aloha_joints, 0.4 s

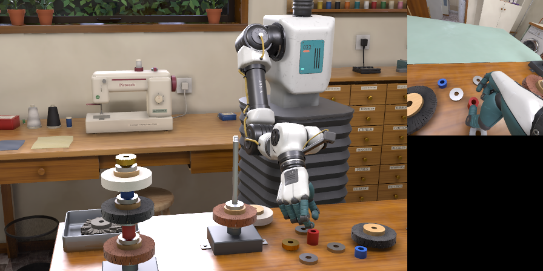R joints 30 8 82 -1 -68 48, 630 -295 45, 27 31 -91, 76 -65 0, 20, tips 16 23 106, 17 71 107, 6 43 74, -10 40 66, -21 39 60. Torso joints 358. Base. Camera 1610 -899 551, -92 31 -25, 32 95 0
[0.516, 0.133, 1.439, -0.020, -1.183, 0.837, 0.20, 0.016, 0.023, 0.106, 0.017, 0.071, 0.107, 0.006, 0.043, 0.074, -0.010, 0.040, 0.066, -0.021, 0.039, 0.060, 0.358, 0.000, 0.000, 0.000]

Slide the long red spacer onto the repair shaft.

[0.510, 0.131, 1.415, -0.024, -1.153, 0.840, 0.20, 0.016, 0.023, 0.106, 0.016, 0.072, 0.108, 0.006, 0.043, 0.074, -0.010, 0.040, 0.066, -0.021, 0.039, 0.059, 0.358, 0.000, 0.000, 0.000]
